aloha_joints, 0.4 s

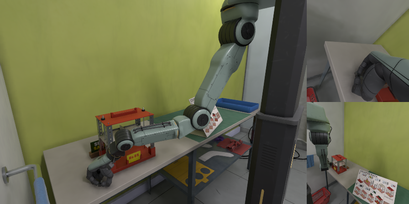R joints -64 22 65 -24 -57 41, 407 548 -2, 0 0 -100, 87 50 0, 4, tips 22 39 129, 24 71 130, 8 53 89, -14 49 80. Torso joints 731. Base. Camera -204 792 528, 70 -67 -24, -70 -72 -2
[-1.115, 0.377, 1.143, -0.411, -1.002, 0.723, 0.03, 0.022, 0.039, 0.129, 0.024, 0.071, 0.130, 0.008, 0.053, 0.089, -0.014, 0.049, 0.080, 0.731, 0.000, 0.000, 0.000]

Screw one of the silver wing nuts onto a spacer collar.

[-1.115, 0.367, 1.189, -0.402, -1.035, 0.706, 0.00, 0.022, 0.042, 0.127, 0.024, 0.068, 0.129, 0.008, 0.053, 0.085, -0.014, 0.049, 0.076, 0.731, 0.000, 0.000, 0.000]
